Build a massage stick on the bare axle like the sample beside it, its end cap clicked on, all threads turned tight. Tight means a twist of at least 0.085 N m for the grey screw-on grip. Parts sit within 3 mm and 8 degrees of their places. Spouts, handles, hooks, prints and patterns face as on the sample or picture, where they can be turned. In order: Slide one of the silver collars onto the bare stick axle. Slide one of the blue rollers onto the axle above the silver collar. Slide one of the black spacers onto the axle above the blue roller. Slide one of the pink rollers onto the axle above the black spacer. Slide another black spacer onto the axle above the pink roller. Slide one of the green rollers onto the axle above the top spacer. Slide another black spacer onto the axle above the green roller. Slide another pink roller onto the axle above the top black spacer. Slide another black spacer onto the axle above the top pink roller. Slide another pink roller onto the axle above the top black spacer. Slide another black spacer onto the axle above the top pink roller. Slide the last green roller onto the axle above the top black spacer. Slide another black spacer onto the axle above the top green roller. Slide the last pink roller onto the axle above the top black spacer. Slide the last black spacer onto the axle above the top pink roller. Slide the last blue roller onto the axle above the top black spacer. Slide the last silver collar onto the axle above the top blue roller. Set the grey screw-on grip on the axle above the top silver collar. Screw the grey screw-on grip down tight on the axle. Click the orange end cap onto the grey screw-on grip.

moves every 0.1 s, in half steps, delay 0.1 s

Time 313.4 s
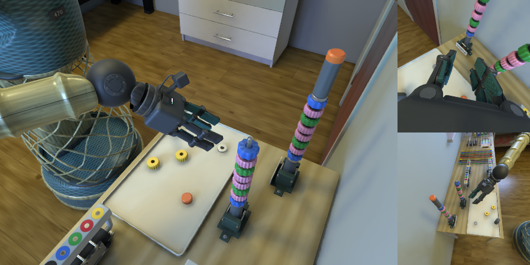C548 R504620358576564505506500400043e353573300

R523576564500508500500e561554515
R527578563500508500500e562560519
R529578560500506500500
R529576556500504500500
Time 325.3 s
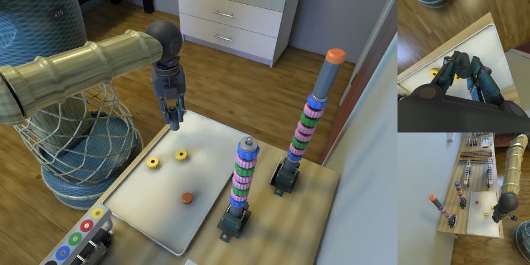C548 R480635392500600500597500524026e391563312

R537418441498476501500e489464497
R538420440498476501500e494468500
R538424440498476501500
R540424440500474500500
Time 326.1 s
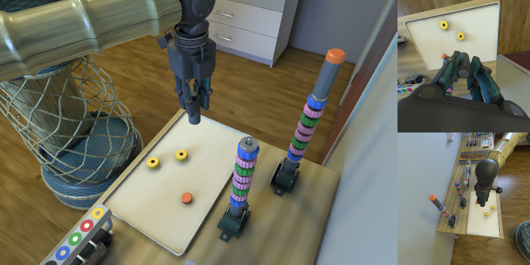C548 R497601365500600500580500559026e389549312

R540426438500474500500e514478511
R540426438500474500500
R540426438498474499500
R540424440498474499500
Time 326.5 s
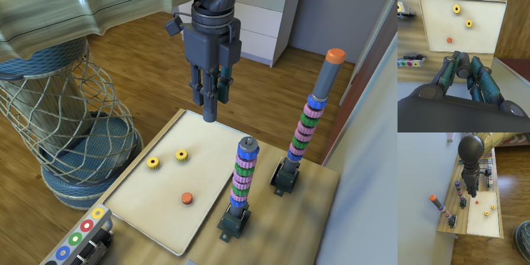C548 R506585351500600501567500575026e392543315

R540424440498474499500
R543430435498476499500
R546440430498478501500
R549460427498478501500
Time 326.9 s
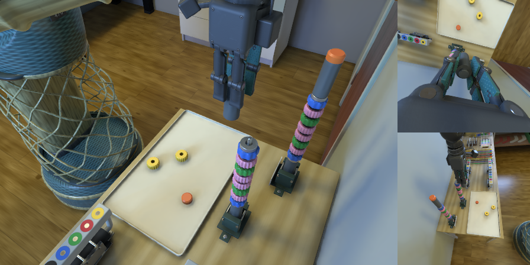C548 R515569336499600501552500586026e399537320

R550480429498480499500
R538500445498488499500
R525510463
R511510482498498499500
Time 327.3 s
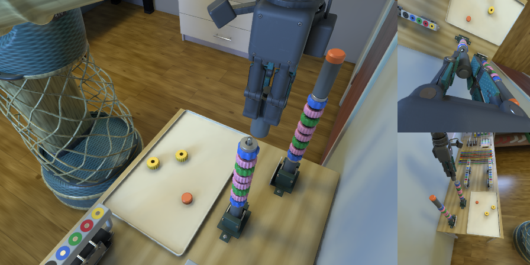C548 R524568323500600501543500590026e406536326

hold
hold
hold
R486500508
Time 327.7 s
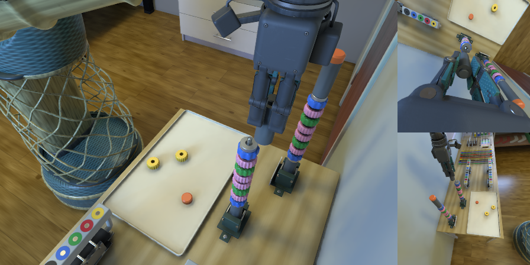C548 R524568323500600500542500591026e406537326

R473502514
R474504512
R485506507
R497512503e494514493
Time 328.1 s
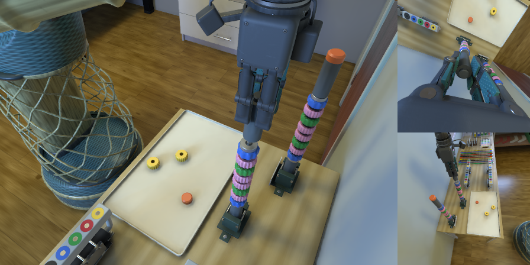C548 R519569325500600500542500591026e402537322

R501514502
R500512500
R498510501
hold
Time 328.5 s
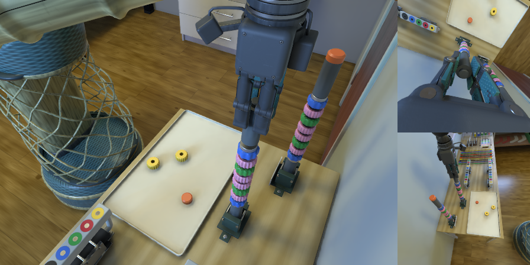C548 R519572325500600500542500591026e401539321

R500502500
hold
hold
R500500500500544500500e492458507
R500500500500588500500e489438512
